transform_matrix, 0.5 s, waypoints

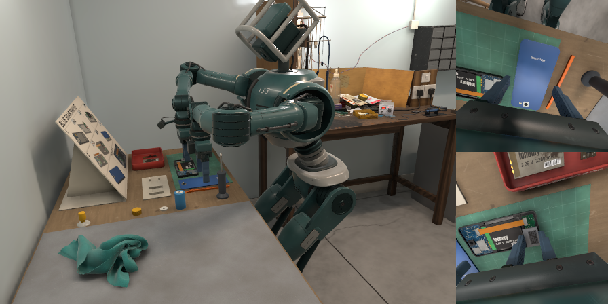R 376 -112 24, 0 0 -100, 2 -100 0, 28. L 345 87 32, 0 0 -100, -3 100 0, 86. Base. Camera 499 1144 480, -21 -92 -33, -97 24 -4
right matrix: 1.000 0.016 0.005 0.376 0.016 -1.000 -0.002 -0.112 0.005 0.002 -1.000 0.024; gripper: 0.028
left matrix: -1.000 -0.028 0.004 0.345 -0.028 1.000 -0.004 0.087 -0.004 -0.004 -1.000 0.032; gripper: 0.086
base: 0.000 0.000 0.000

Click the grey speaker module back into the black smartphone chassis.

right matrix: 1.000 0.019 -0.002 0.376 0.019 -1.000 0.006 -0.112 -0.002 -0.006 -1.000 0.020; gripper: 0.043
left matrix: -1.000 -0.027 0.006 0.345 -0.027 1.000 -0.005 0.087 -0.006 -0.005 -1.000 0.012
base: 0.000 -0.001 0.000
